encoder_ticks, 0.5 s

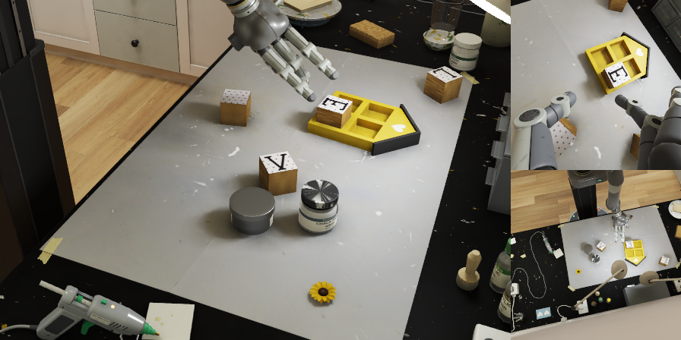R joints -17 51 7 136 8 -43 72, 471 212 129, 43 29 -85, 75 -64 16, 69, tips 0 -47 176, 30 125 157, 0 45 178, -30 122 159. Torso joints 921. Base. Camera 762 -943 782, -23 76 -61, 95 31 2
1859,2630,2127,3592,2135,1557,2870,69,0,-47,176,30,125,157,0,45,178,-30,122,159,921,0,0,2048

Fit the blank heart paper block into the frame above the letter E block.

1947,2633,2126,3625,1873,1566,2795,70,0,-47,176,30,124,157,0,45,178,-30,125,157,921,0,0,2048
